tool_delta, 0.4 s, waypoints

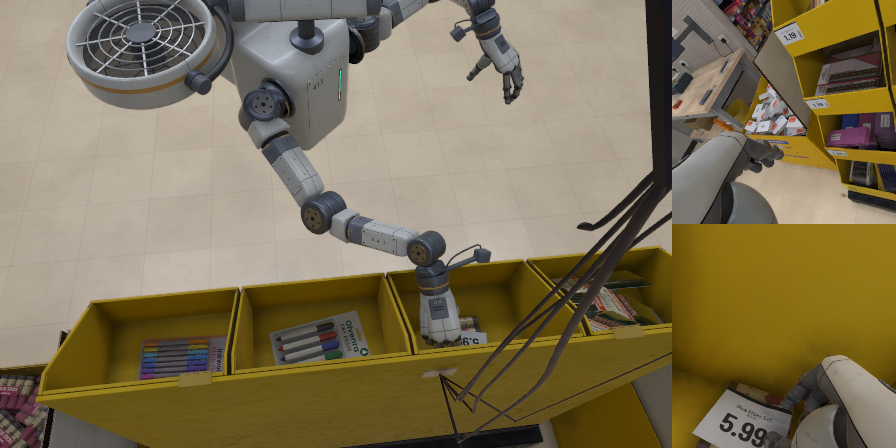R 256 1014 317, 31 93 -17, -3 -17 -99, 8, tips 16 32 124, 15 68 125, 7 43 70, -10 41 63, -21 39 57. L 402 916 950, 0 100 0, -75 0 66, 96, tips 15 12 123, 21 -106 124, 4 -106 125, -13 -107 122, -28 -104 102. Camera 1323, 1 86 51, 100 -1 0

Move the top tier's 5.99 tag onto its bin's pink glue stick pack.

R499500504500500500492t501521493i503477494m500501500r500500499l501500499 L500500500
